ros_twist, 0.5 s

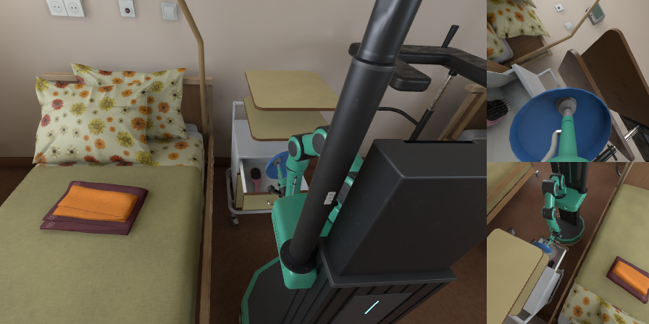R 552 94 153, 96 10 26, -20 -43 88, 0. Camera -360 367 904, 76 -10 -64, -7 -100 6

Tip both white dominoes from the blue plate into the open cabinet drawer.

twist: {linear: {x: -0.014, y: -0.007, z: 0.021}, angular: {x: 0.05, y: -0.13, z: -0.04}}
gripper: {position: 0.000}
